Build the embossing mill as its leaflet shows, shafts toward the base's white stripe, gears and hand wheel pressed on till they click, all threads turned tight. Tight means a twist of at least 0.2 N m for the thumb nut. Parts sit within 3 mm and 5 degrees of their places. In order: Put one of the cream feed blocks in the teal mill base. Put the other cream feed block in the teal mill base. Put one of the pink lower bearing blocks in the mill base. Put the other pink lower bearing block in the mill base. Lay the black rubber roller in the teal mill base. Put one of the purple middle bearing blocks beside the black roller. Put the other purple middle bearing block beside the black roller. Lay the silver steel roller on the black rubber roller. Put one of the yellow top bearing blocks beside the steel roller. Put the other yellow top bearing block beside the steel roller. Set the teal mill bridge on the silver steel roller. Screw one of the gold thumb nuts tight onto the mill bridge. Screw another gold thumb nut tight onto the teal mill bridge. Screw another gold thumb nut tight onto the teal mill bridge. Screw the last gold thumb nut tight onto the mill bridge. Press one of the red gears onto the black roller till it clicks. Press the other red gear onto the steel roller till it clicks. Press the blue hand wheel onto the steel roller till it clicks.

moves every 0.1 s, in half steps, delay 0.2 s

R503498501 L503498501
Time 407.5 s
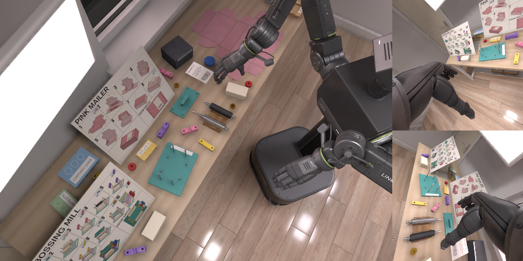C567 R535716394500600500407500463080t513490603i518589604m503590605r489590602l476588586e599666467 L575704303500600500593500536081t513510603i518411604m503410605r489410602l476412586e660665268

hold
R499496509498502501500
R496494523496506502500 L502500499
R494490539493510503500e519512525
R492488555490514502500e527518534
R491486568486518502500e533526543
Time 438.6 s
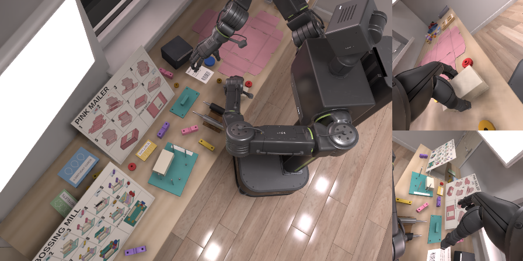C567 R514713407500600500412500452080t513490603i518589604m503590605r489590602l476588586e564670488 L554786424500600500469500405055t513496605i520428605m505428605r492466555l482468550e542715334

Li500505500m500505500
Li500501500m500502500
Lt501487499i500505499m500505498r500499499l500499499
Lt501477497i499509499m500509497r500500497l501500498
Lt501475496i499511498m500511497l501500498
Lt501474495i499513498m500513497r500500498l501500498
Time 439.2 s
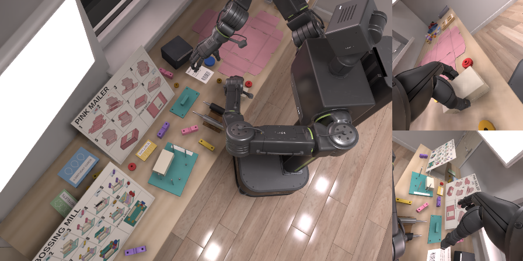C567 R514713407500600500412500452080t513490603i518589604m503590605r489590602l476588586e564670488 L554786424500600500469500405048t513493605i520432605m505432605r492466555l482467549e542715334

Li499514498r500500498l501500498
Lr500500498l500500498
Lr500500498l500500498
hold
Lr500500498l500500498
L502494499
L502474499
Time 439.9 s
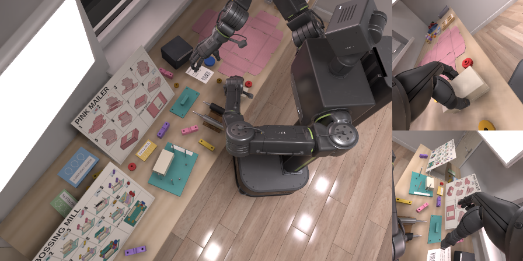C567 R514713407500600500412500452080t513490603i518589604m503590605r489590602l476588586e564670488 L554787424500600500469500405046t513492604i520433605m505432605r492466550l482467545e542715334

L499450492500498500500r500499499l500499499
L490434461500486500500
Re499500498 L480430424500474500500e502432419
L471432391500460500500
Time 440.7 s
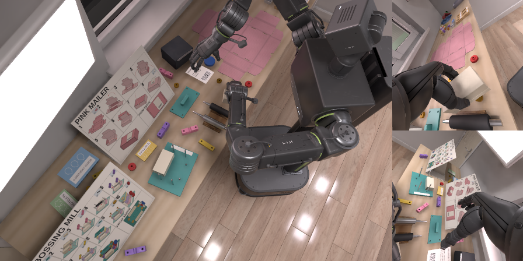C567 R514713407500600500412500452080t513490603i518589604m503590605r489590602l476588586e564670487 L548769404499600501493501400046t512492604i520433605m505432605r492465548l482466543e543700315

L449450359498446501500
L439458361497446499500
L428468365497446499500
L413480371499446498500t503475495r500499500
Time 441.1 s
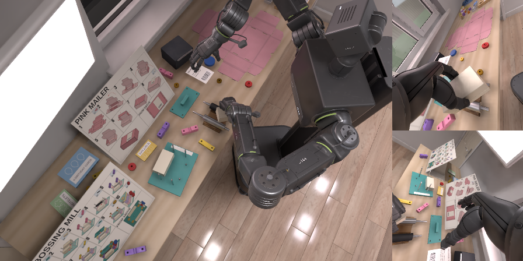C567 R514713406500600500412500452080t513490603i518589604m503590605r489590602l476588586e564670488 L539760379499600501525501403046t512492604i520433605m505433605r491465547l482465542e555693290

L402490376498446501500e556502447
L394494379498446501500e543500463
L391498382498448501500e531502475
L391498382498448501500e519506484
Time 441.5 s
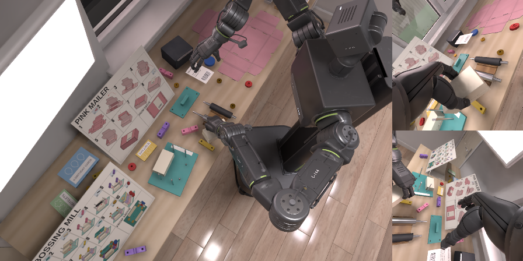C567 R514713406500600500412500452080t513490603i518589604m503590605r489590602l476588586e564670488 L523757357500600501555501417046t514492604i520433605m505433605r491464547l482465542e568692274

L391500382498446501500e508508493
L394504383498446501500e501508497
L402514393498448501500e490510506
L432544424498456501500t500475496e481516512
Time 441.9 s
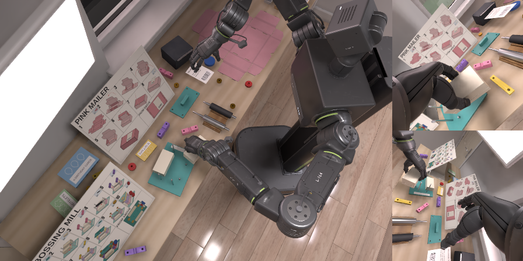C567 R514713406500600500412500452080t513490603i518589604m503590605r489590602l476588586e564670488 L503757337500600501579500438046t514492604i520433605m505433605r491464547l482465542e573693271

L464574461498466501500
L489584485499480503500
L498576496499490503500
L502566499
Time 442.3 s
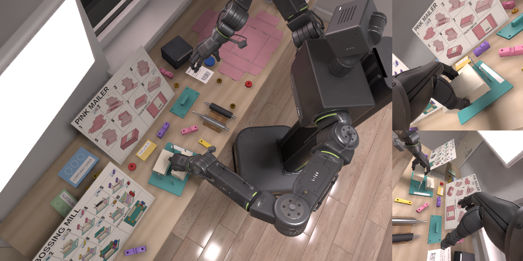C567 R514713406500600500412500452080t513490603i518589604m503590605r489590602l476588586e564670488 L492765324501600501592500460046t513492604i520433605m505433605r491464547l482465542e571696272

L503556501
L502536499
hold
hold
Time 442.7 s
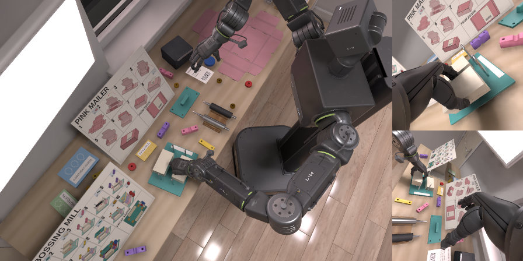C567 R514713406500600500412500452080t513490603i518589604m503590605r489590602l476588586e564670488 L492777324500600500593500462046t512492604i520433605m505433605r491464547l482465542e568702273

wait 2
L503500501
hold
Lt502474495i499512498
hold
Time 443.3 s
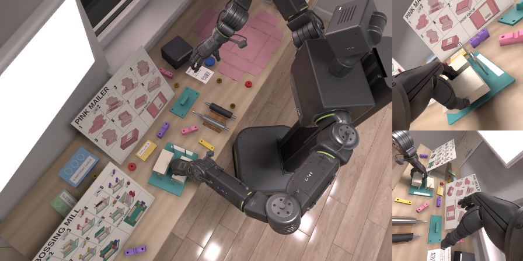C567 R514713406500600500412500452080t513490603i518589604m503590605r489590602l476588586e564670488 L492778324500600500593500462046t512492604i520433605m505433605r491464547l482465542e568703273

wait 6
L503496501
hold
hold
L503498501
hold
L503500501
L503504503
L503508503500498500500
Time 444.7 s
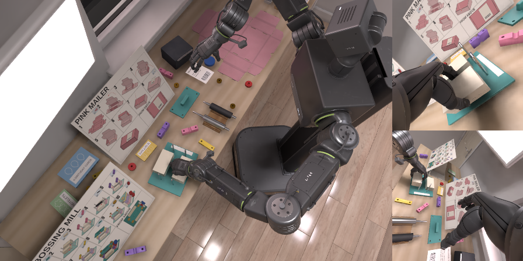C567 R514713406500600500412500452080t513490603i518589604m503590605r489590602l476588586e564670488 L492778324500600500593500462046t513492604i520433605m505433605r491464547l482465542e568703273

L503510503
L503512501
L501512502t503474496m499512498
L501512502
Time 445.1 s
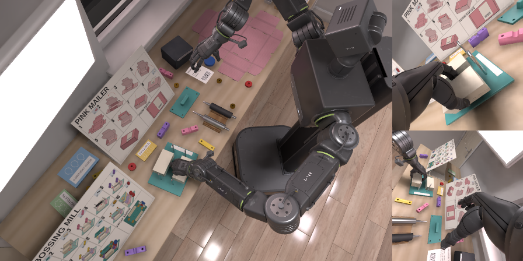C567 R514713406500600500412500452080t513490603i518589604m503590605r489590602l476588586e564670488 L492780325500600500593500463046t513492604i520433605m505433605r491464547l482465542e568704273

L503512501
L503512501
L503510501
L503506501
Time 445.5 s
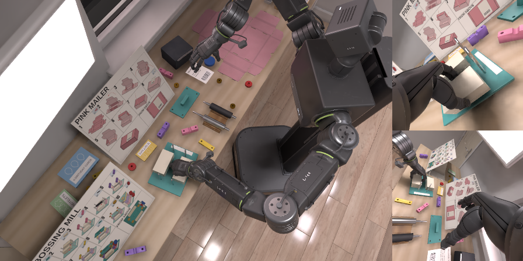C567 R514713406500600500412500452080t513490603i518589604m503590605r489590602l476588586e564670488 L492782325500600500593500463046t513492604i519433605m504433605r491464547l482465542e567705274

hold
hold
L503498501
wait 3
L503498501t501474495
hold
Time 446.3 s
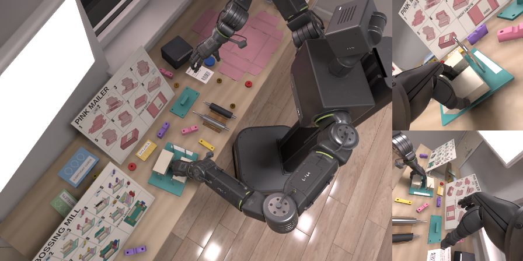C567 R514713406500600500412500452080t513490603i518589604m503590605r489590602l476588586e564670488 L492783325500600500593500463046t513492604i519433605m504433605r491464547l482465542e567706274

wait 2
Lt501477496i500511498m500511497
Lt500489499i500505499m500505499
Lt500501500i499500500m500500501
Lt500501500i500499500m500499500
Lt500501500i500498500m500498500
Lt500501500i500498500m500498499
Lt500503500i500496500m500496500
Lt500506500i500493500m500493500r500500501l501502502
Lt500504500m501494500r500502505l500501504
Lt500501500r500501504l500501503
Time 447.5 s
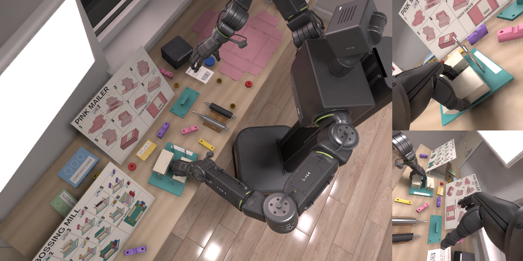C567 R514713406500600500412500452080t513490603i518589604m503590605r489590602l476588586e564670488 L492783325500600500593500463053t513496604i519429605m504430605r491464547l482465542e567706274

Lr500502504l500501505
Lr500502503
Li501500500r500501503
hold
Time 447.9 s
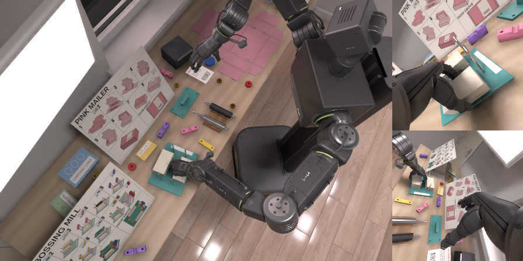C567 R514713406500600500412500452080t513490603i518589604m503590605r489590602l476588586e564670488 L492783325500600500593500463063t513499604i519424605m505424605r491466552l482467547e567706274

Ll501499501
Lr500499501
Li500499500m500499500
L503480501t500506500i500493500m500493500
L503452503t500511499i500489500m500488500
L504422505t500511499i500490500m500489500
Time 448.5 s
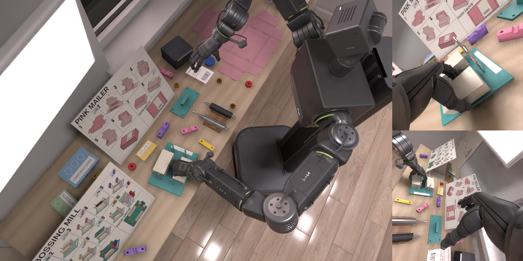C567 R514713406500600500412500452080t513490603i518589604m503590605r489590602l476588586e564670488 L492783325500600500593500463062t513499604i520424605m505423605r492466555l482467550e567706274

L503406507502498499500i500494499
L506408530508488499500
L510422563519476499500e496472506
L515444589528464499500e480486519
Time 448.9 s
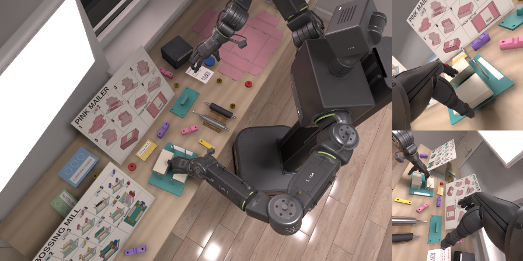C567 R514713406500600500412500452080t513490603i518589604m503590605r489590602l476588586e564670488 L492772325500600501593501464081t512510603i520412605m505411606r492466555l482467550e569701272

L516464603532458500500
L519488605534456499500
L518508603537456500500
L518532596537456500500
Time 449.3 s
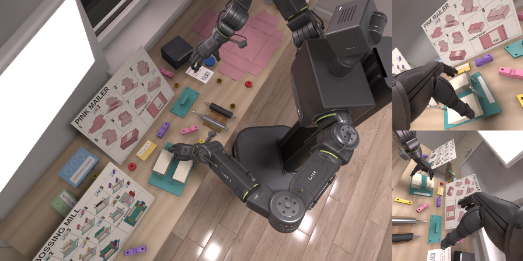C567 R514713406500600500412500452080t513490603i518589604m503590605r489590602l476588586e564670488 L494761339499599514598504482081t512511603i520411604m505411606r492466555l482467550e567698274

L517552595537456500500
L517564590535456501500e460576551
L518570586535458501500
L515566569529466501500
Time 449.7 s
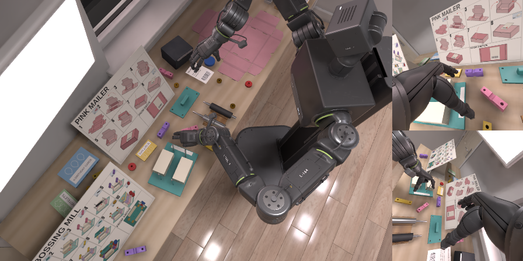C567 R514713406500600500412500452080t513490603i518589604m503590605r489590602l476588586e564670488 L497765357493594534599504510081t512511603i520410604m505411606r492466555l482467550e561707280

L512560549520476501500
L509542527511486500500
L505524511
hold
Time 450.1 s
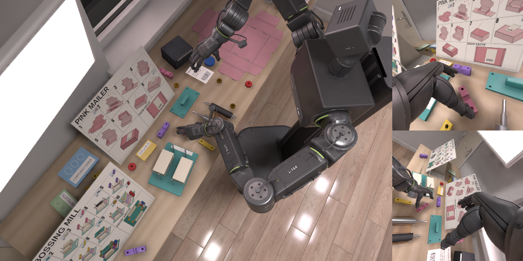C567 R514713407500600500412500452080t513490603i518589604m503590605r489590602l476588586e564670488 L499776371484586548595500532081t512511603i520410604m505411606r492466555l482467550e556720289

L502500499
hold
hold
hold
hold
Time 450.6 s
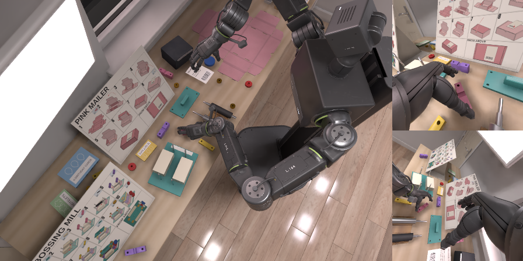C567 R514713406500600500412500452080t513490603i518589604m503590605r489590602l476588586e564670488 L499779372483586549594500534081t512511603i520410604m505411606r492466555l482467550e556723290

L501498497
hold
hold
hold
L502500499
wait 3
L502514499501500502500
L503530501
L503540501
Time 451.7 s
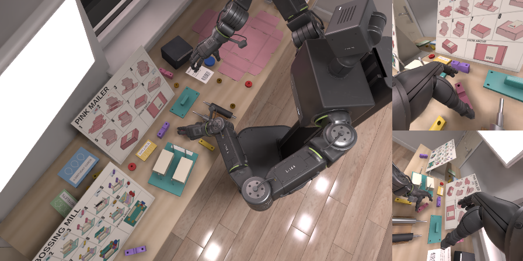C567 R514713406500600500412500452080t513490603i518589604m503590605r489590602l476588586e564670488 L499780372483586549594500534081t512511603i520410604m505411606r492466555l482467550e556723290

L502538499e501518508
L502536499
L504530498
L504520498
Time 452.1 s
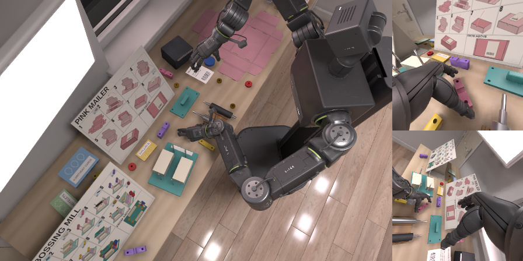C567 R514713406500600500412500452080t513490603i518589604m503590605r489590602l476588586e564670488 L499786372482585549594500534081t512511603i520410604m505411606r492466555l482467550e556727291

hold
hold
hold
Lt500493502i499503501m500502500
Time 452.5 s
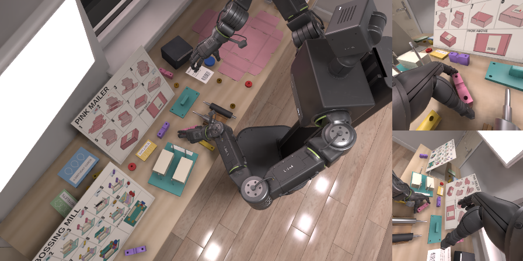C567 R514713406500600500412500452080t513490603i518589604m503590605r489590602l476588586e564670488 L499790372482585549594500534081t512511603i520410604m505411606r492466555l482467550e557729292

Lt500490501i499505501m500505499
Lm500504500
Lt500501500i500504500m500505500
Lt500503500i500499500m500506500
Li500499500
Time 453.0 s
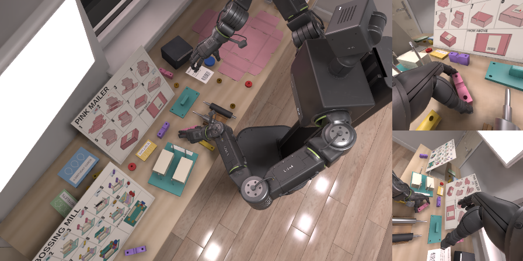C567 R514713406500600500412500452080t513490603i518589604m503590605r489590602l476588586e564670488 L499790372482585549594500534076t512503604i520415605m505415605r492466555l482467550e557729292

Lt500495501i500503501m500501500
Lt500485502i500509501m500503500r500500499l500500499
Lt500477502i500512501m500508500r500500497l500500498
Lt500477501i500511501m500511500
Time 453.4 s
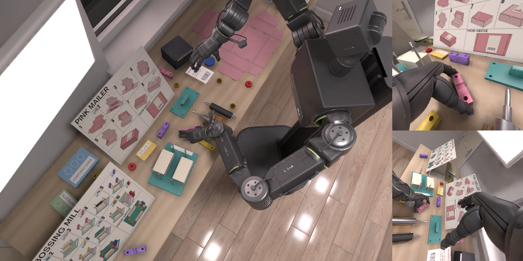C567 R514713406500600500412500452080t513490603i518589604m503590605r489590602l476588586e564670488 L499790372482585549594500534075t513505604i520416606m505418605r492466555l482467550e557729292

Li499512501m500512500l501500498
Lr500500498l501500498
Lr500500498
Lr500500498l500500498
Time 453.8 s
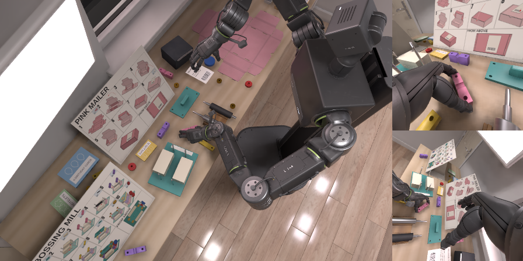C567 R514713406500600500412500452080t513490603i518589604m503590605r489590602l476588586e564670488 L499790372482585549594500534071t513502605i520418605m505418605r492466553l483467548e557729292

hold
Lr500500498l500500498
hold
Rr500499500
Ri501500500m501500500r500483501l501493503 Lr500499498l500499499
Ri502500500r501456489l503469505
Rm502500500r502448464l506449488
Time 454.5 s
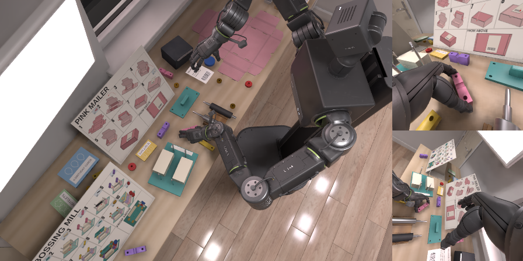C567 R514713406500600500412500452080t513490603i518589604m503590605r489589602l476588586e564670488 L499790372482585549594500534071t513502605i520418605m505418605r492466549l482467544e557729292

Rr502466456l505455464
Rr501489467l504479461
Rl500498477 Lr499499499l500499499
Rl500500495
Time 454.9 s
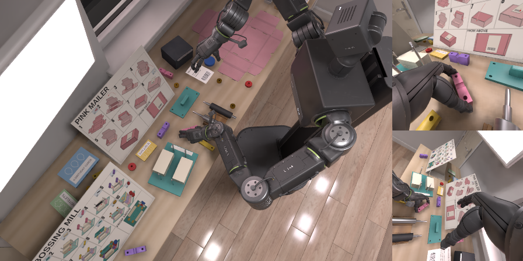C567 R514713406500600500412500452080t513490603i520589604m505590605r491534564l483532565e564670488 L499790372482585549594500534071t513502605i520418605m505418605r492465548l482466544e557729292

R501502502500502500500r500500498l500500498 L503496501
R488518513498508501500 L503476501
R475540528498518501500l500500499 L506452498500504500500
R454566547496530500500l500500499 L521436478500514500500e512454461
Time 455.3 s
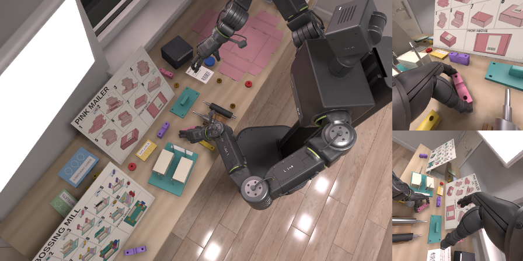C567 R513713407500600500412500453080t513489603i520589604m505590605r491534556l482532551e564670488 L499789372482585549594500534071t512502605i520418605m505418605r491465547l482465543e557729292

R440586559494540500500 L544432458500528500500e533440433
R430598567492546501500 L566436439500540500500e559434407
R427604571492548501500 L580440426500548500500e579430398
R426606571494548500500l501500500 L588446419500554500500e594424401
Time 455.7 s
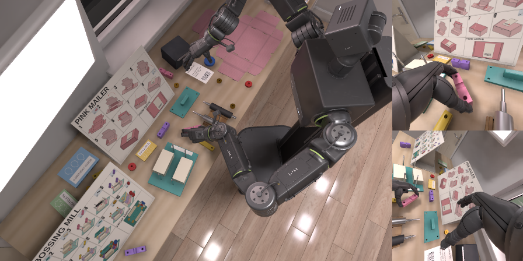C567 R505725415500600496405499470080t513489603i520589604m506590605r491534555l482533550e563675490 L504779368487585550597500524071t512502605i520418605m505418605r491465547l482465543e559723286

R426606573494550502500 L590446418502556499500
R424606574494550502500 L589448421501556497500
R424606574494550502500 L582450425501552497500
R424608574494548502500e463546478 L566456440502542499500e584446461
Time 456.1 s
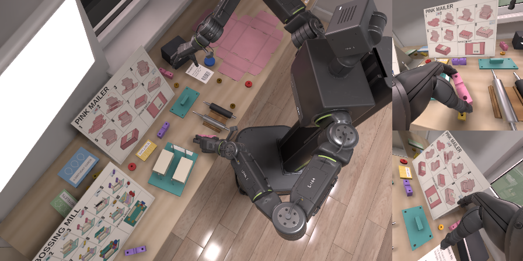C567 R491744428499600492400499499080t513489603i520589604m506590605r491534555l482533550e560683491 L519770354503586551600501493071t512502605i520418605m505418605r491465547l482465543e574710269

R424606574494548502500e461546473 L549466456502530499500e564474476
R426602571493548503500e463558472 L530480477502520499500
R431598565494546502500e465570471 L515490489
R449586551494534502500e470564473
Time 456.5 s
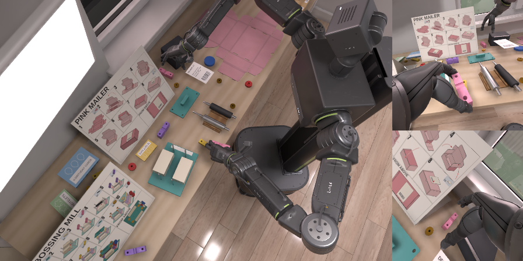C567 R477763440496599489404500528080t513489603i520589604m506590605r491534555l482533550e554692488 L531763343515585550595500470071t512502605i520418605m505418605r491465547l482465543e590700260

R468568533497522503500
R485540517499512503500
hold
hold
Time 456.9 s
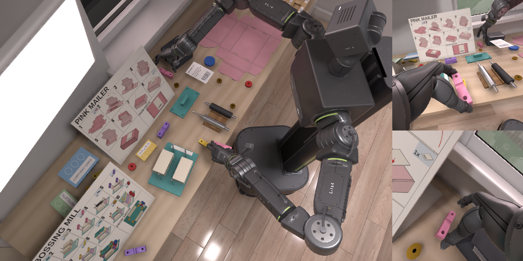C567 R468778449494599486411501546080t513489603i520589604m506590605r491534555l482533550e549702484 L532762343517585549594500467071t512502605i520418605m505418605r491465547l482465543e592699259

hold
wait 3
L503500503
hold
hold
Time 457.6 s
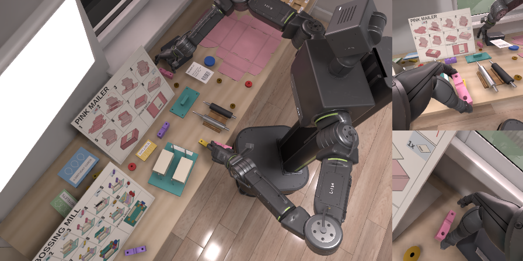C567 R468779449493599487412500548080t513489603i520589604m506590605r491534555l482533550e549704483 L532762343517585549594500466071t512502605i520418605m505418605r491465547l482465543e592699259

hold
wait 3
R501516497
R501532497 Lt502479501r500499500
R501542497
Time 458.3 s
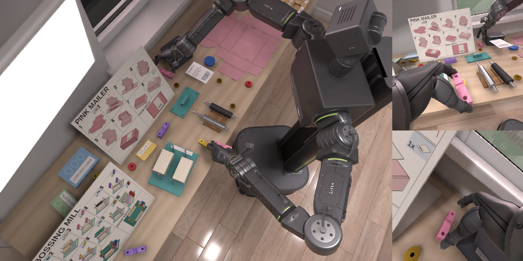C567 R468779449493599487412500548080t513489603i520589604m506590605r491534555l482533550e549704483 L532762343517585549594500466071t512502605i520418605m505418605r491465547l482465543e592699259

R502540499
R502536499
R504530498
R504520498
